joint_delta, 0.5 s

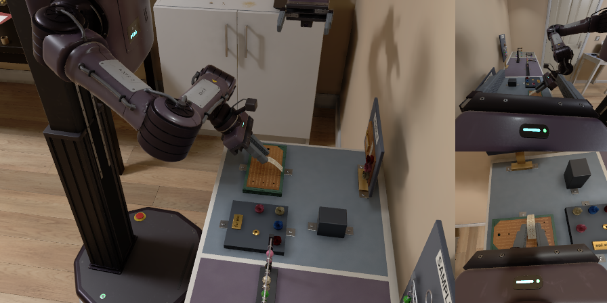R joints 75 31 -107 117 -59 -64 -19, 457 -62 79, 67 3 -74, 5 -100 0, 18. L joints 54 64 -55 89 -46 64 -139, 514 175 325, -3 -100 -7, -100 3 -5, 110. Torso joints 813. Camera 572 -943 893, -17 72 -67, 98 22 -2

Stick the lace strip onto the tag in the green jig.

R480485516497465485525496
